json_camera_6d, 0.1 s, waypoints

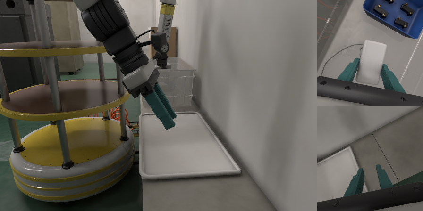R 26 32 516, 51 81 29, -14 41 -90, 32. L 27 -136 1435, 4 84 54, 95 -20 25, 56. Camera 450, -1 -94 -33
{"right": {"position": [0.026, 0.032, 0.516], "rotation": [0.849, -0.422, -0.319, -0.136, 0.408, -0.903], "gripper": 0.032}, "left": {"position": [0.027, -0.136, 1.435], "rotation": [-0.323, -0.502, 0.802, 0.946, -0.203, 0.254], "gripper": 0.056}}

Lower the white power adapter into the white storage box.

{"right": {"position": [0.025, 0.033, 0.517], "rotation": [0.848, -0.423, -0.319, -0.136, 0.409, -0.902], "gripper": 0.032}, "left": {"position": [0.090, -0.084, 1.463], "rotation": [-0.325, -0.503, 0.801, 0.945, -0.209, 0.252], "gripper": 0.046}}
